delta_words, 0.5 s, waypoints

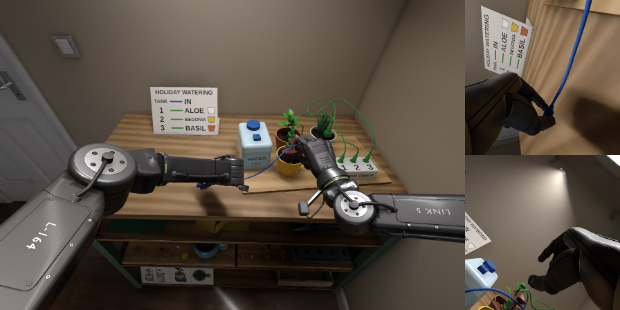R 172 363 409, -11 53 84, -24 -84 49, 14, tips 13 21 104, 13 58 106, 5 37 62, -8 34 55, -18 33 50. L -102 561 455, -55 83 -7, 13 0 -99, 3, tips 13 -27 104, 13 -49 106, 6 -37 55, -8 -34 49, -18 -34 44. Base. Head -5 43. Camera 614, 0 68 73, 100 0 0

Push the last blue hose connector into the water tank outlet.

R right 0 tipaway 0 open 1t500500500i500500499m500500500r500500500l500500499 L up 5 tipaway 0 close 3t500489497i501509497m500499498r499498499l500499500 B500500500
